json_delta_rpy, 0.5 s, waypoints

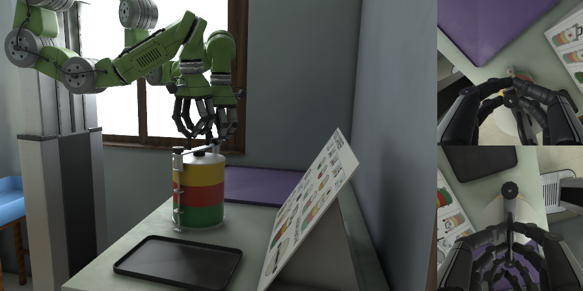R 470 -102 252, 1 8 -100, -99 14 0, 4, tips 19 -10 143, 18 10 143, -18 9 143, -18 -11 144. L 494 9 223, 0 0 -100, 84 -54 0, 0, tips 18 9 142, 18 -3 140, -18 -17 146, -18 21 146. Base. Camera 878 -874 384, -40 90 -19, 91 40 1

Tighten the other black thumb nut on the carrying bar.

{"right": {"position": {"x": -0.3, "y": -0.3, "z": 1.3}, "rotation": {"roll": 0.2, "pitch": -0.1, "yaw": 0.1}, "grip": 0.00, "thumb": {"thumb_x": 0.0, "thumb_y": 20.5, "thumb_z": -11.7}, "index": {"index_x": 0.0, "index_y": -32.2, "index_z": -20.7}, "middle": {"middle_x": 0.0, "middle_y": -31.8, "middle_z": -21.6}, "ring": {"ring_x": 0.0, "ring_y": 34.3, "ring_z": -22.7}}, "left": {"position": {"x": 5.5, "y": -7.1, "z": 0.1}, "rotation": {"roll": -0.1, "pitch": 0.0, "yaw": -27.6}, "grip": 0.26, "thumb": {"thumb_x": 0.0, "thumb_y": 16.6, "thumb_z": 4.4}, "index": {"index_x": 0.0, "index_y": -21.7, "index_z": 6.4}, "middle": {"middle_x": 0.0, "middle_y": -7.2, "middle_z": 0.2}, "ring": {"ring_x": 0.0, "ring_y": 3.1, "ring_z": 0.7}}, "base": {"forward": 0.1, "left": 0.0, "turn_left": 0.0}}
